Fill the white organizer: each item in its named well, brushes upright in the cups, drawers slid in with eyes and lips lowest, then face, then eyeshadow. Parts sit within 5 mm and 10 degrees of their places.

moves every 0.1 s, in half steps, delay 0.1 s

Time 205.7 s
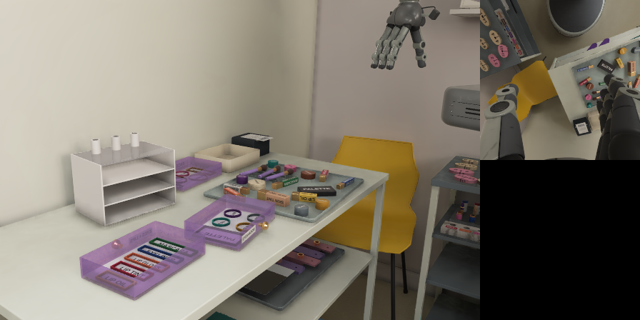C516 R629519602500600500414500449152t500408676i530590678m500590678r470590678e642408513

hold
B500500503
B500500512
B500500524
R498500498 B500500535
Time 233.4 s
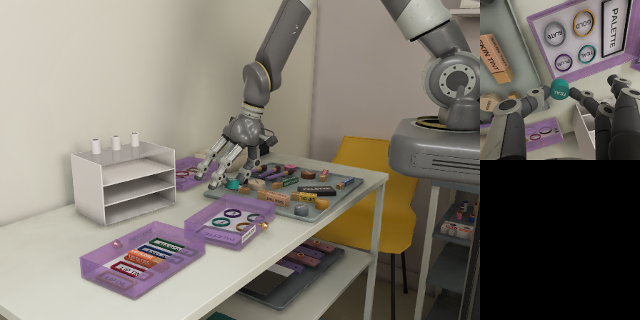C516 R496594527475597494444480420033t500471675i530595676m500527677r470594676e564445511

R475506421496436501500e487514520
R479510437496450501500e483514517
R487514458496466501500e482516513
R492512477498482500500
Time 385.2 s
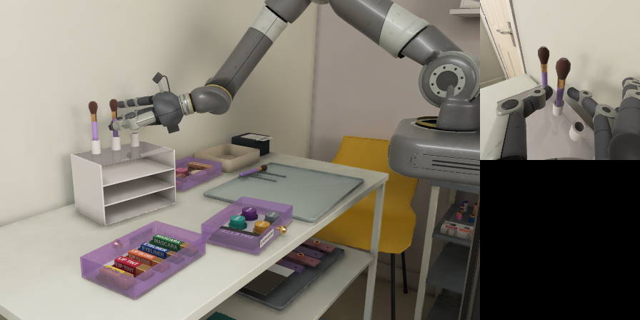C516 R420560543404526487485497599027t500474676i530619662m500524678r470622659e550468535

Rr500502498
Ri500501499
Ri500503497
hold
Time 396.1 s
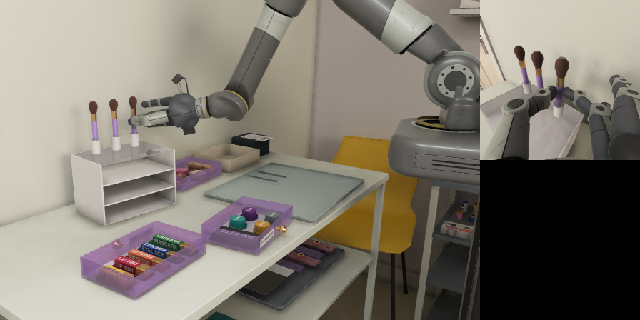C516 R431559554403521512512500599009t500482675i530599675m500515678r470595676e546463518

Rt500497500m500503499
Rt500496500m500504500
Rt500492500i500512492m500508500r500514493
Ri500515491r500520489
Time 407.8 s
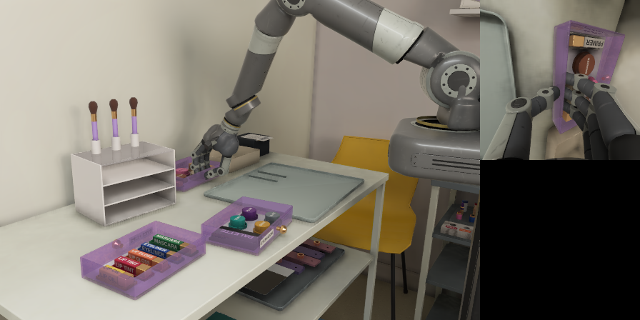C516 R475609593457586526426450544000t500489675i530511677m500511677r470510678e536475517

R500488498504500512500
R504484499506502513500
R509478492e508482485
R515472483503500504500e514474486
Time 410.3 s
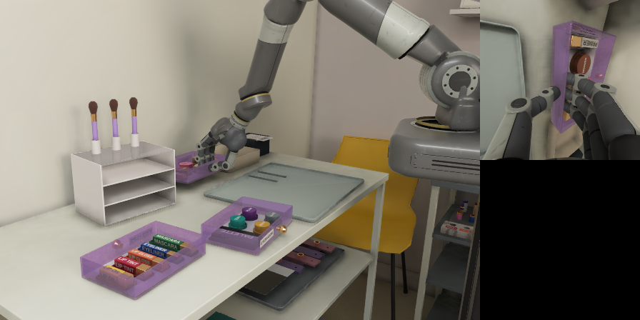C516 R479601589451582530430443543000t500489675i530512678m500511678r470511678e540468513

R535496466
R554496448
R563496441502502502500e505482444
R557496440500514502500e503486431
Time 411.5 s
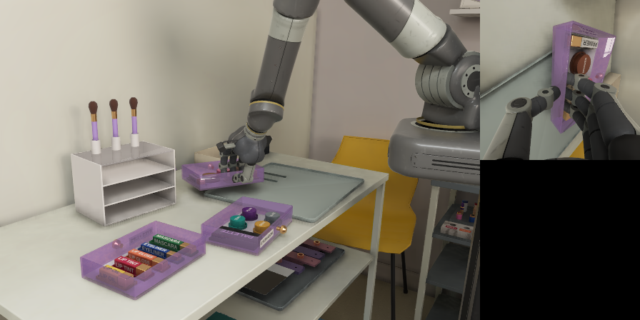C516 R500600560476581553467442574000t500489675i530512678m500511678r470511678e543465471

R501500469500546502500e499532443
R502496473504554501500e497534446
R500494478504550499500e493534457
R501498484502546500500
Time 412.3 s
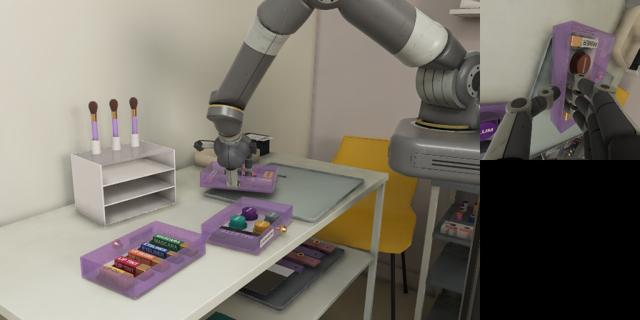C516 R501601552517582555525442578000t500489675i530512678m500511678r470511678e539476460

R500498500504544499500
R500498502502544500500
R501498506502544500500
R504498512502544498500
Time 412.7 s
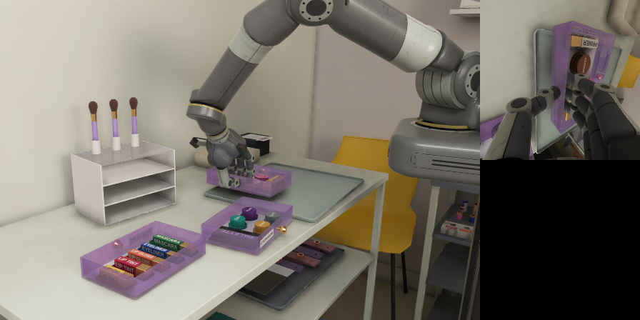C516 R501601552535581547550442564000t500489675i530512678m500511678r470511678e534484463

R506498511502544498500
R508498513502544500500
R511498516502544500500
R511498518500544498500
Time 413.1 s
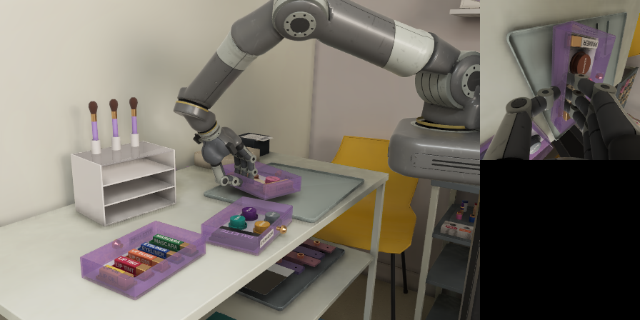C516 R503601555548581532568442544000t500489675i530512678m500511678r470511678e529490472

R514498520500542498500
R518498523500542498500
R522498523502544498500
R522500525502544498500
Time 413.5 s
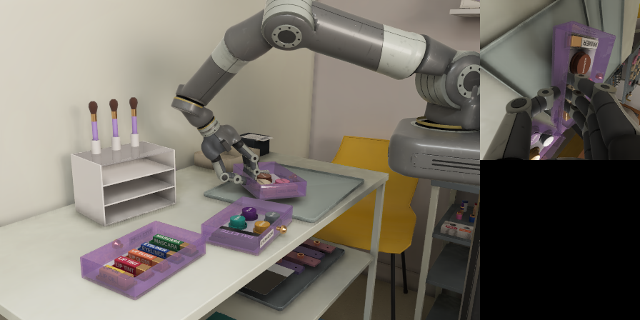C516 R508601559556581515579442519000t500489675i530512678m500511678r470511678e525495483

R526500524500544498500t500525487i500482491m500482491r500481491
R531500525498544498500
R535500527500544498500
R539502528499544496500
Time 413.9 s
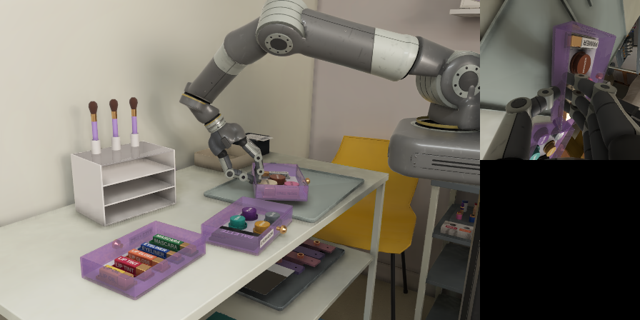C516 R514601564558582497581442496000t500489675i530511678m500511678r470511678e524497495

R543502527499544496500
R549502528500542498500
R551506526498540498500
R544510521497534496500
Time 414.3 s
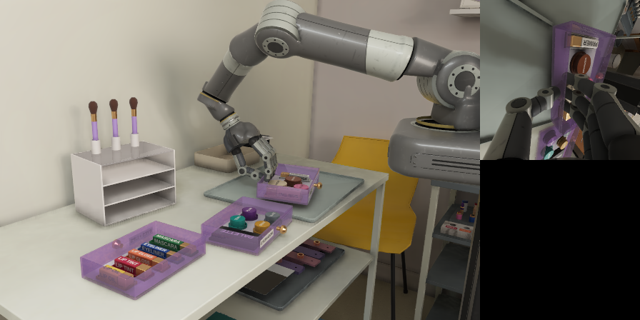C516 R524603569554581478576442470000t500489675i530511678m500511678r470511678e524499506

R533512517497524496500
R517512507499514496500
R506514501499504496500
R500512500
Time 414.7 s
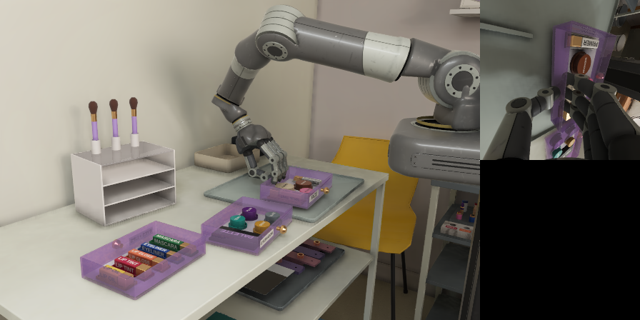C516 R528606571552580471571440462000t500489675i530511678m500511678r470511678e525501511

R500510500
hold
R500498500498500498500
hold
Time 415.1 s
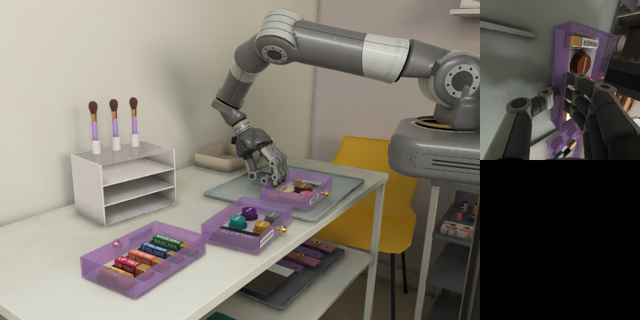C516 R528608571552580471571440462000t500489675i530511678m500511678r470511678e524502512

R500498500
hold
hold
hold
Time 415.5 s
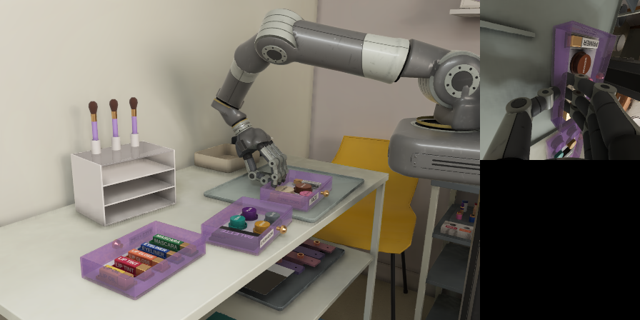C516 R528608571552580471571440462000t500489675i530511678m500511678r470511678e524503512

hold
hold
hold
R502498500
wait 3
R500500500500500500500t500513495i500491496m500491496r500490496
R500502500t500499500i500499500m500499500r500499500
Rt500498500i500501500m500501500r500501500
Rt500497500i500502500m500502500r500502500
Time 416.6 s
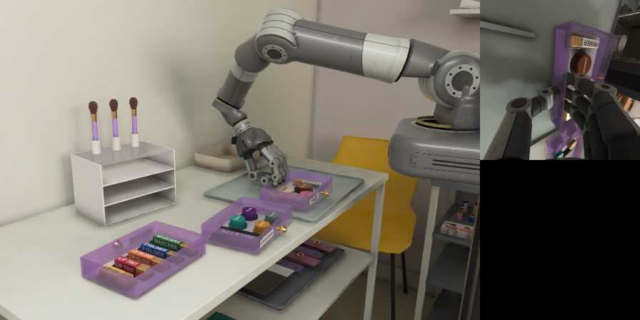C516 R528608571552581471571441462001t500488675i530513679m500513679r470512679e524502512

Rt500496500i500503499m500503499r500503499
Rt500493500i500505499m500506499r500507499
Rt500491501i500506499m500506499r500507499
Ri500503500m500504500r500504500
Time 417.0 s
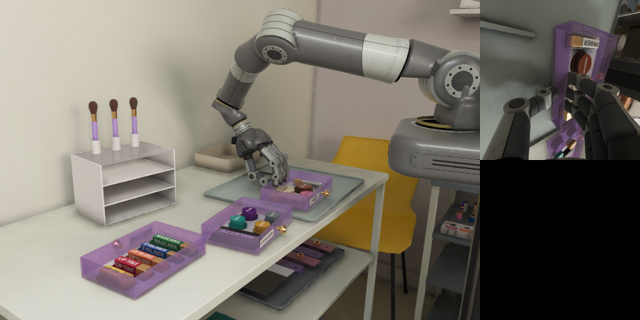C516 R528608571552580471571440462010t500483675i530517678m500517678r470517678e524503512

Rt500497501
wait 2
Rm500499500
hold
R500498500
R500488500
R500474500
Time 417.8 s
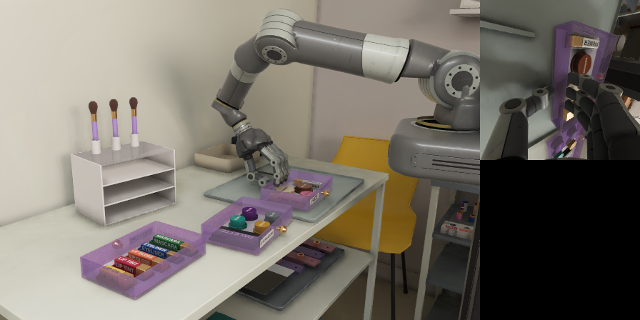C516 R528607571552580471571440462017t500479676i530519678m500519678r470519678e525502512

R500458500
R500442500
R500438500
R500448500
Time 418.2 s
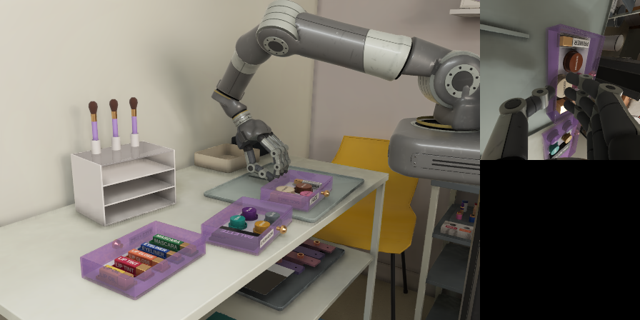C516 R528597571552580471571441462017t500479676i530519678m500519678r470519678e526494510

R500466500
R500486500
hold
hold
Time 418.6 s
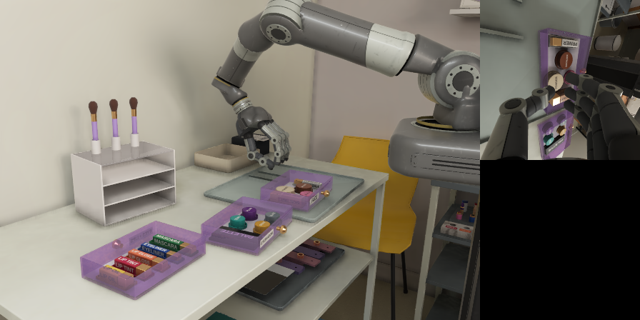C516 R528591571552580471571440462017t500479676i530519678m500519678r470519678e527492510

hold
hold
B500500502
B499500506
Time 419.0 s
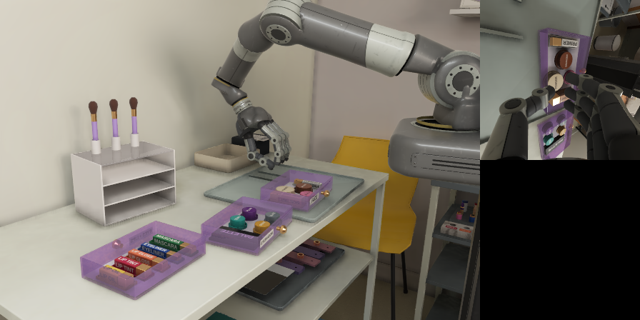C516 R528591571552580471571440462017t500479676i530519678m500519678r470519678e527492510

B498500513
B498500521
R500500498 B497500528
B496500534
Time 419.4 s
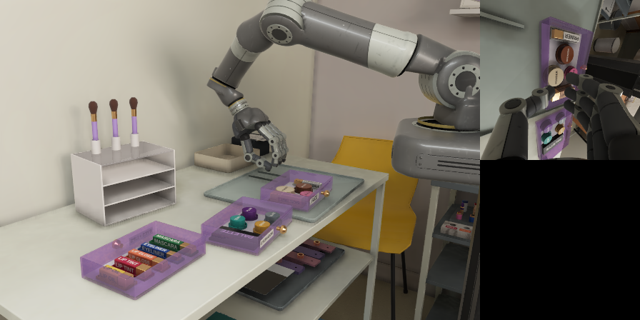C516 R524592563554580474573440467017t500479676i530519678m500519678r470519678e527492503

R500498498 B495500540
B495500547
B494500552
B493500557
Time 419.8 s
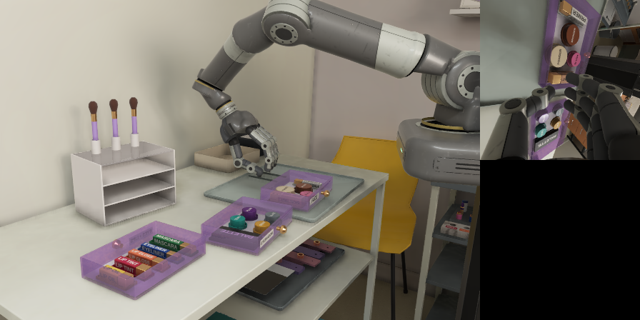C516 R516591545557580483577440478017t500479676i530519678m500519678r470519678e528492488

B493500562
R500500498 B493499567
B492499571
B491499574
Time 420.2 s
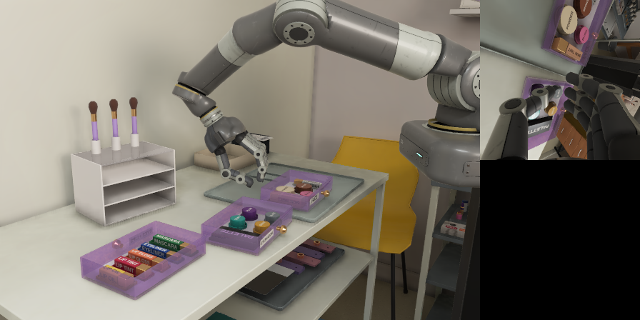C516 R510591522560580493580440493017t500479676i530519678m500519678r470519678e533492466

B491499577
B491499580
B490499582
B490499582
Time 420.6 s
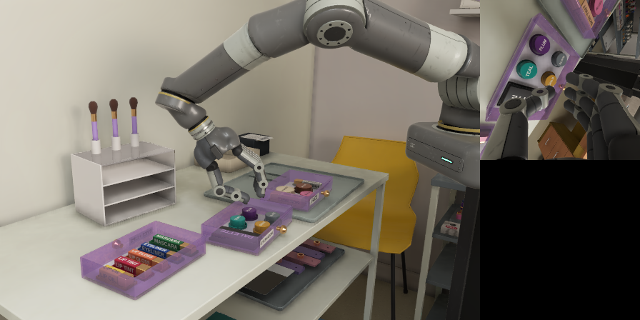C516 R509591491559580508579440512017t500479676i530519678m500519678r470519678e545492442

B490499583
B491499584
B491499583
B491499581
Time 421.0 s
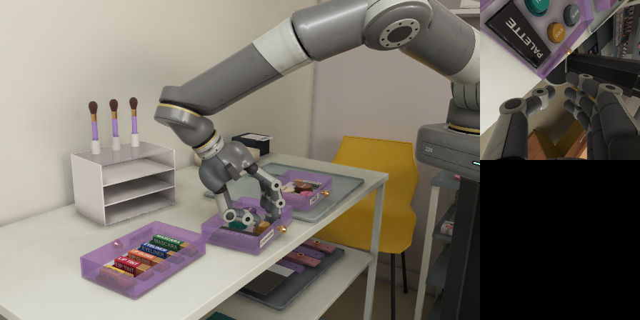C516 R516591458555580523574440532017t500479676i530519678m500519678r470519678e563492420

B490499580
B491499578
B491499575
B492499572
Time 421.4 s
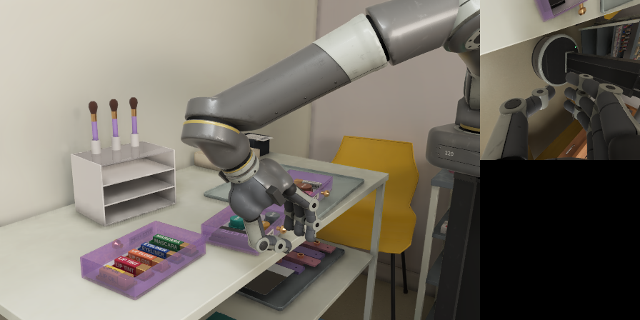C516 R532591428547580537562440550017t500479676i530519678m500519678r470519678e585492404

B492499568
B493499563
R500500502 B493499558
B494499553
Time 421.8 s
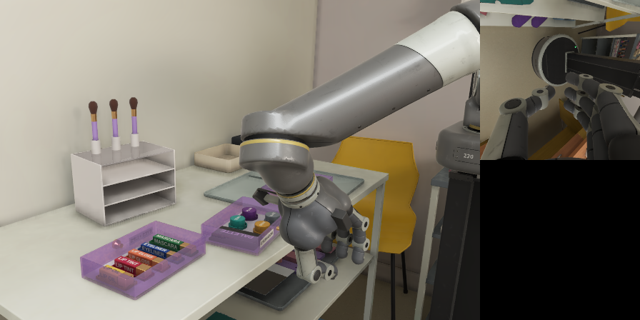C516 R548591409539580545552440561017t500479676i530519678m500519678r470519678e605492396

B495499548
B496499542
R498500500 B496500536
B496500530
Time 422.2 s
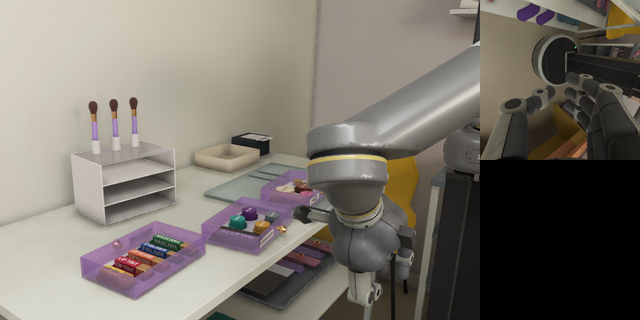C516 R560591399534580550544440567017t500479676i530519678m500519678r470519678e619492392

B497500523
B498500516
R498500500 B500500509
R498500502
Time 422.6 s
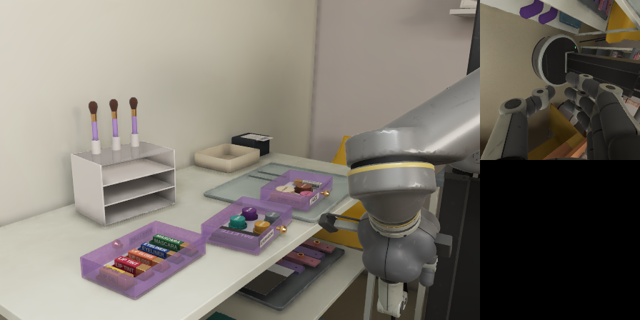C516 R564591396532580551541440569017t500479676i530519678m500519678r470519678e625492392

B505500501
B512500500
B521500500
B528500501
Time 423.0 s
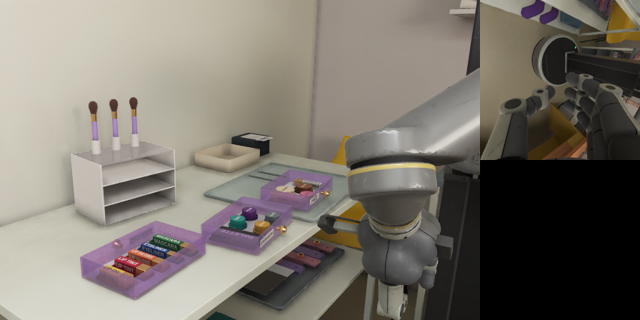C516 R561591390532580551542440569017t500479676i530519678m500519678r470519678e622491387

B534500502
B540500502
B546500502
B552500502
